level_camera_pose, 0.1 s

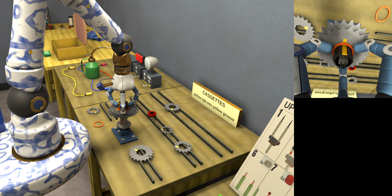R -84 476 823, -1 100 0, -8 0 100, 46, tips 0 -32 133, 27 16 133, -26 15 133. Base. Camera 603, 1 46 89, 100 -2 0
R479619456499600500492500600046t500500500i500500500m500500500 B500500500

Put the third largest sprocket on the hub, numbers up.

R479618456499600500492500600049i501500500m498501501
